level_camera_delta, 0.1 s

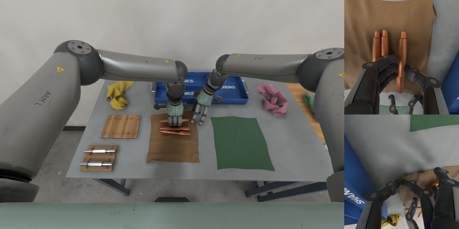R 121 639 476, -34 94 -10, 3 -9 -100, 0, tips 0 -10 145, 23 77 145, 0 5 146, -23 77 145. L 13 636 418, 0 100 -1, -1 1 100, 11, tips 0 14 143, 23 -15 146, 0 -14 146, -23 -16 146. Base. Head 0 54. Camera 669, 0 82 58, 100 0 0

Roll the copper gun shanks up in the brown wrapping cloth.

R500500500t500514493i500501500m500480490r500500500 L500502499500500500489t500484493i500509497m500509497r500509497 B500500500 E499500
